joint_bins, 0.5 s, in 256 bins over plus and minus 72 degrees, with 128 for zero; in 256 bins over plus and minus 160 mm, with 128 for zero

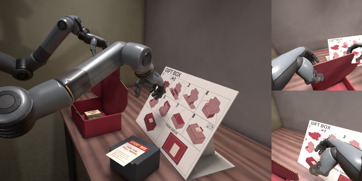R joints 46 43 -20 79 64 -66 31, 733 -223 192, -1 50 -87, 100 1 0, 51, tips 17 13 123, 27 81 124, 6 81 124, -16 81 121. L joints 48 24 -15 101 41 -87 53, 666 65 297, 2 -53 -85, -100 -1 -1, 40, tips 17 -18 124, 26 -75 125, 6 -75 124, -15 -75 121. Torso joints 609. Base. Camera 336 -851 429, 47 83 -29, 87 -49 2

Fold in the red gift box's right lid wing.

129 125 126 129 124 129 132 137 128 128 128 128 128 128 128 128 128 128 128 128 143 117 110 115 115 126 138 63 128 124 128 127 133 128 128 133 128 128 133 128 128 128 128 128
